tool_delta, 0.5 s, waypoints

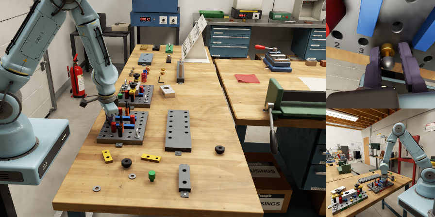R -214 574 1028, 0 100 3, 45 3 -89, 23. Base. Camera 600, 1 45 89, 100 -2 0

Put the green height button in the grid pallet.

R501499468500500500500 B500501500
